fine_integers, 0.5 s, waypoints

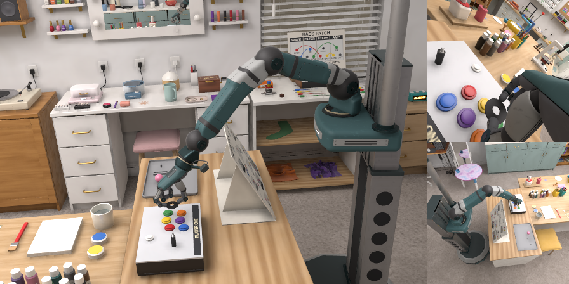R 659 367 105, -4 5 -100, 90 43 -1, 21, tips 17 22 107, 17 72 107, 7 44 64. Base. Camera 365 1611 899, 11 -91 -41, -99 -9 -5
65893,36707,10458,-16499,-26054,-335,2050,1694,2239,10652,1735,7162,10705,658,4418,6442,0,0,0

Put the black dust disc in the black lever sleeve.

63226,50280,11925,-14727,-26744,-490,572,1680,2571,10568,1727,6881,10618,656,4418,6481,-2,0,0
